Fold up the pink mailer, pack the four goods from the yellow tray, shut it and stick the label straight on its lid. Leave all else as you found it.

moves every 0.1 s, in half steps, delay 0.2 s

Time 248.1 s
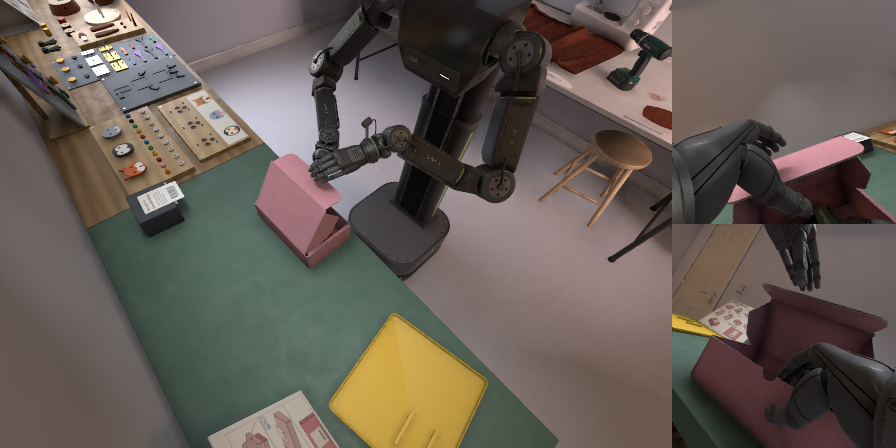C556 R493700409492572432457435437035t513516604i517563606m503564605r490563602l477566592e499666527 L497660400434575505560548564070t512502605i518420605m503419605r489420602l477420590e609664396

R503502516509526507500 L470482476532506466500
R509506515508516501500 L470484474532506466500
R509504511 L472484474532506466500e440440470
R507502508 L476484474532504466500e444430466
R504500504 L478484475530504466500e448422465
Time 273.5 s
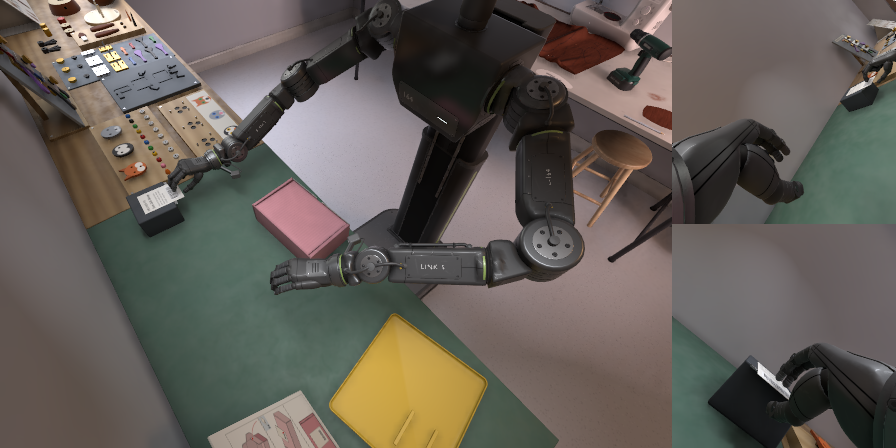C556 R390697410441567455447426460026t512520605i520559605m505559606r492534555l483533550e478651481 L482668325447585498585553504035t512485605i518437605m503437605r489436602l477434592e597623322

hold
hold
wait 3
R506496502
hold
hold
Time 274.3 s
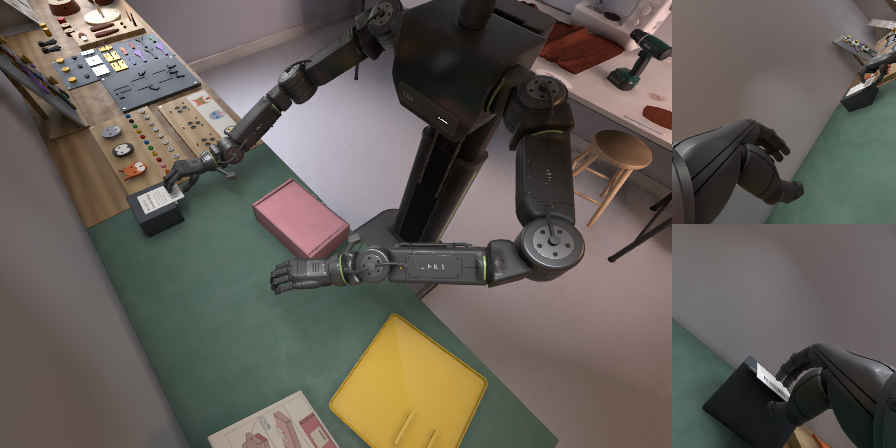C556 R388697409441567455446426460026t512520605i520559605m505559606r492534555l483533550e478650480 L482668325447585498585553504035t512485605i518437605m503437605r489436602l477434592e597623322

R504496502
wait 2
Rt500503500i500498500m500497500
Rt500505500i500495500m500494500
Rt500505500
Rt500505500i500495500m500494500
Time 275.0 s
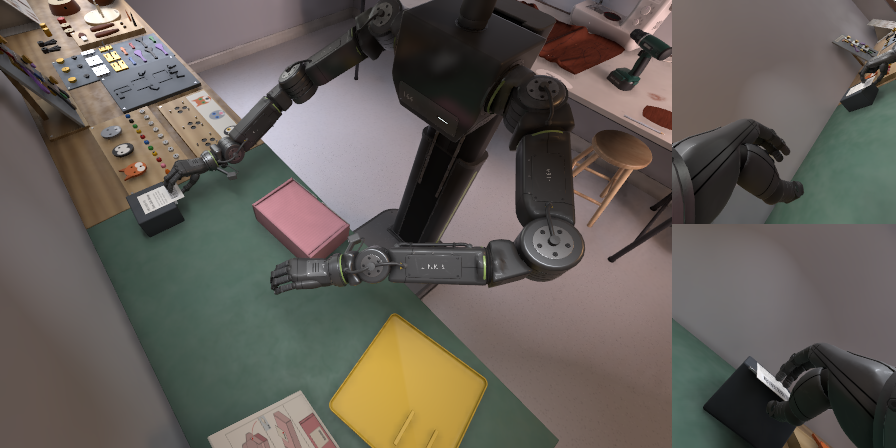C556 R389697409441567455446426460021t512522605i520557605m505556606r492534555l483533550e478651480 L482668325447585498585553504035t512485605i518437605m503437605r489436602l477434592e597623322

Rt500504500i500495500m500494500
Rt500504500i500495500m500494500
Rt500505500i500495500m500494500
Rt500505500i500495500
Rt500500499i500495500m500499499
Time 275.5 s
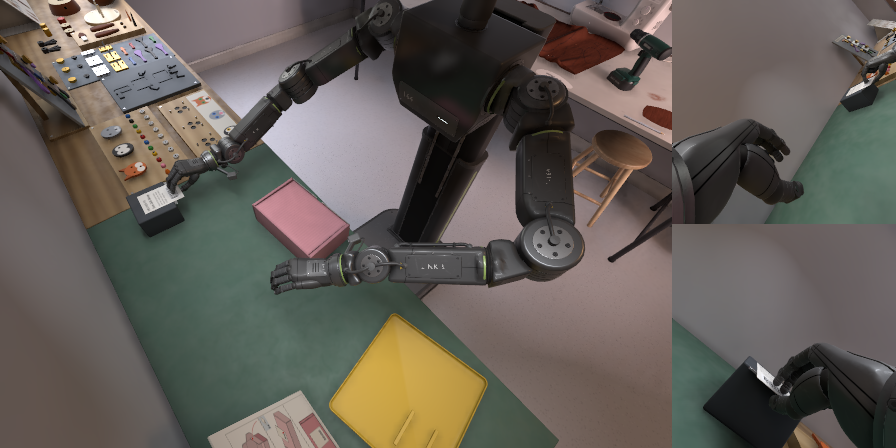C556 R389696409441567455446426460008t513528605i520549605m506548606r492534555l483533550e478651480 L482668325447585498585553504035t512485605i518437605m503437605r489436602l477434592e597623322

Ri500495500
Rt500505499i500499499m499495498
Rt501511497i499498498m499494498r500500498l500500499
Rt502517495i499496497m499493497l500500498
Rt501511497i499497499m500493497r500500497
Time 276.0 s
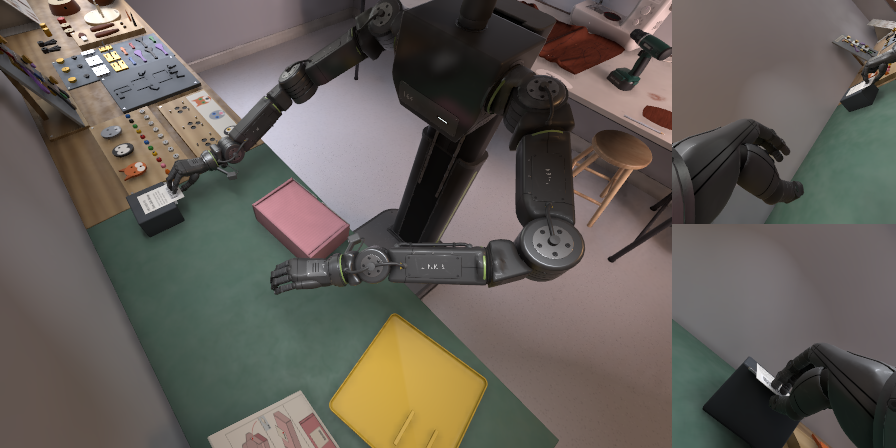C556 R389696409441567455447425460006t512528605i520546605m505547606r492534555l483533550e478651480 L482668325447585498585553504035t512485605i518437605m503437605r489436602l477434592e597623322

Rl500500498
R502496502i499495498m500491496r500500498l500500498
R504486502t501508498m499491496r500500498
R508472503t501509497i499494498m499491496r500500498l500500498
R510460505
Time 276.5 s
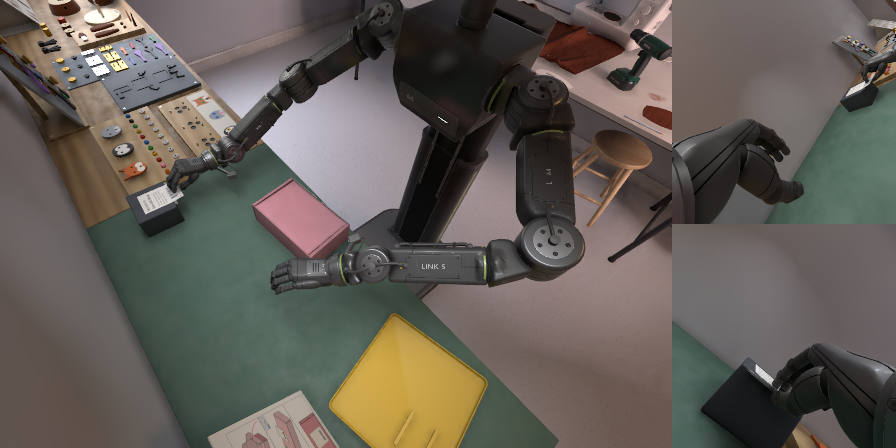C556 R389695409440567455447425460000t513533604i520545605m506547606r492534552l482533547e478651481 L482668325447585498585553504035t512485605i518437605m503437605r489436602l477434592e596623322

R513448509t501508497r500500498l501501498
R513434509
R513416507e495480546
R512400505t501508497m499496498r500501498l500501499e480452554
R510390505
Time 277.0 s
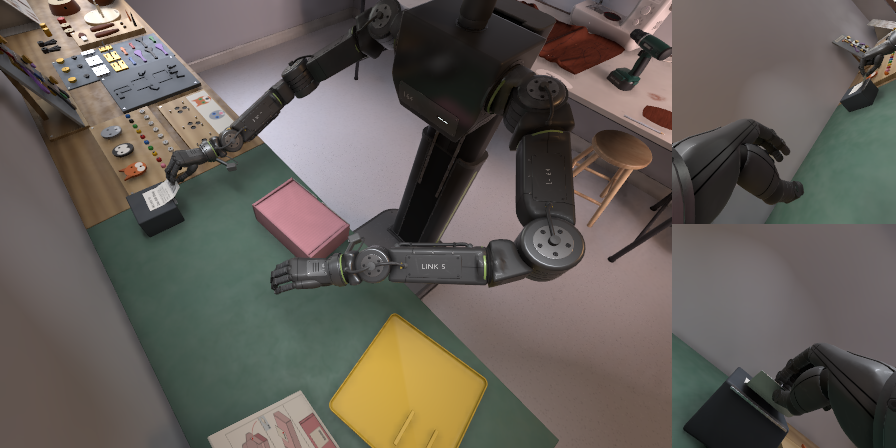C556 R390687411441567455446426460000t513535603i520544605m506544605r492534549l483534544e479651488 L482668325447585498585553504035t512485605i518437605m503437605r489436602l477434592e597623322

R508392505
R508422505
hold
R504484502
hold
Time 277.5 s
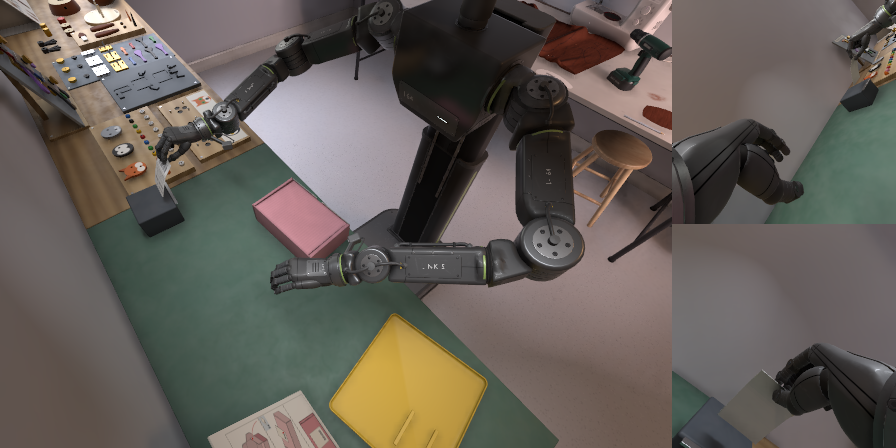C556 R392666412440567455446426460000t513535603i520544605m505544605r492535548l482535544e474638499 L482668325447585498585553504035t512485605i518437605m503437605r489436602l477434592e597623322

hold
hold
R543504489498498504500
R583510476496496506500
R616514468495494510500e522524527
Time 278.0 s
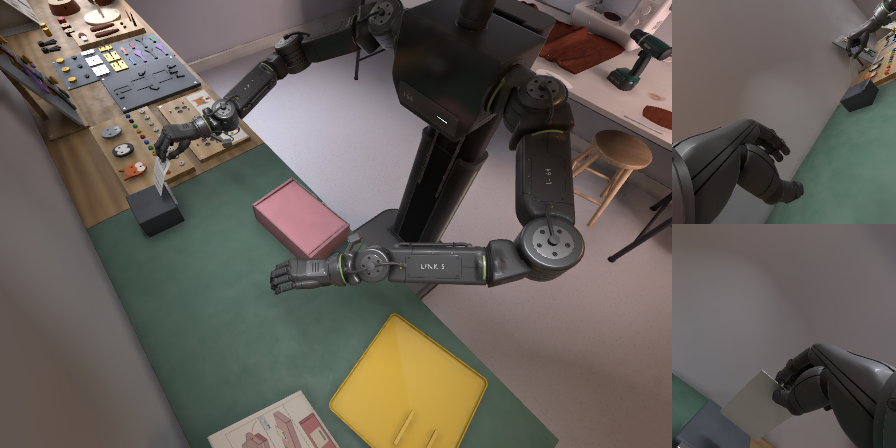C556 R392666411441567455446426460000t513535603i520544605m505544605r492535548l482535544e474638499 L482668325447585498585553504035t512485605i518437605m503437605r489436602l477434592e597623322

R626514467493492511500e524524524
R630514469491492511500e523526520
R630514473491492511500i498495498m500497499r500501499l500500499
R631514475491492509500
R631512477491492509500
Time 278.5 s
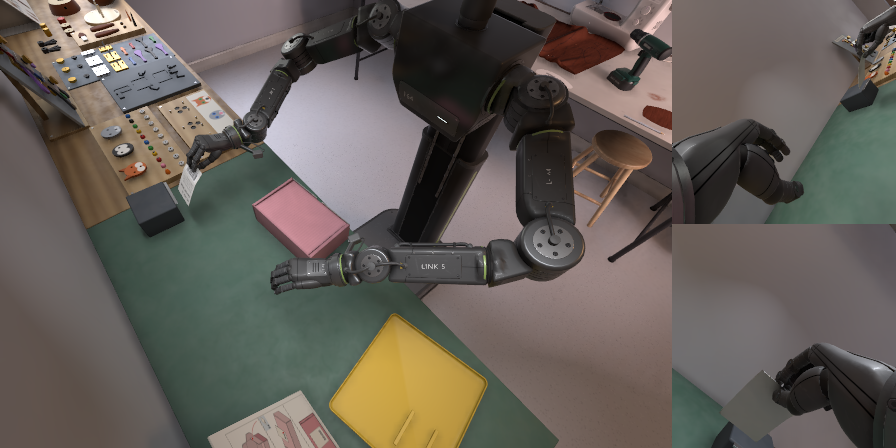C556 R418669405438560449454420461000t512535603i520544605m505544605r492535548l482535543e479643505 L482668325447585498585553504035t512485605i518437605m503437605r489436602l477434592e597623322

R633510479491492509500
R633510481491492509500
R633508485491492509500e528534502
R633508485491492509500t500507497m500496498e528536498
R633506487491492509500
